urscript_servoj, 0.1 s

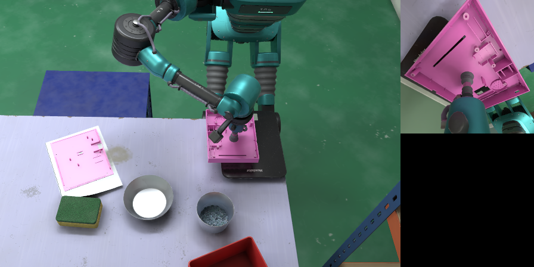R joints 132 34 -106 97 -84 78 -93, 447 -86 794, 0 0 -100, -44 -90 0, 0. Torso joints 297. Camera 1061 -220 1672, -58 4 -81, 1 100 4
servoj([2.3030, 0.5995, -1.8486, 1.6844, -1.4709, 1.3689, -1.6228])
rq_move(255)
set_torso([0.297])

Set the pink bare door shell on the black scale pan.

servoj([2.2753, 0.4549, -1.8422, 1.5758, -1.4645, 1.3504, -1.5931])
